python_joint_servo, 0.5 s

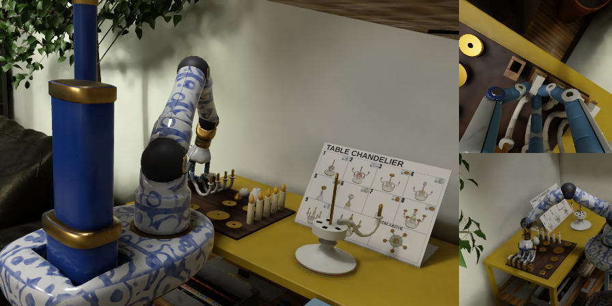R joints -32 47 -1 84 20 43 17, 519 347 61, 0 26 -97, 100 1 0, 10, tips 0 -17 146, 8 7 144, -9 7 144. Torso joints 508. Base. Camera -631 -772 582, 75 62 -25, 65 -76 7
arm.servo_j([-0.565, 0.823, -0.020, 1.468, 0.352, 0.745, 0.291])
arm.gripper.move(0.010)
arm.move_thumb(0.000, -0.017, 0.146)
arm.move_index(0.008, 0.007, 0.144)
arm.move_middle(-0.009, 0.007, 0.144)
torso.move(0.508)
base.move(0.000, 0.000, 0.000)

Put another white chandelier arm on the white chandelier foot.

arm.servo_j([-0.569, 0.794, -0.026, 1.467, 0.346, 0.772, 0.303])
arm.gripper.move(0.000)
arm.move_thumb(0.000, -0.001, 0.138)
arm.move_index(0.001, -0.005, 0.137)
arm.move_middle(-0.004, -0.004, 0.139)
